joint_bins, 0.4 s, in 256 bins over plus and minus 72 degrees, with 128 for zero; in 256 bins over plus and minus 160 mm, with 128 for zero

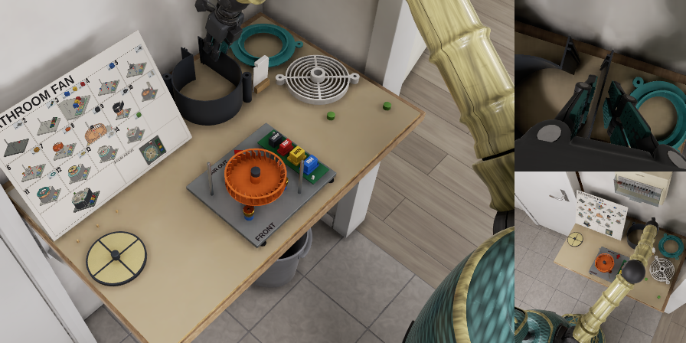R joints 127 31 4 74 -32 -33 12, 925 -569 952, 33 -9 -94, -25 -97 0, 22. Torso joints 648. Base. Camera 242 423 2008, 29 -52 -80, -87 -49 0

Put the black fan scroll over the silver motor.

127 128 128 128 128 129 128 50 128 128 128 128
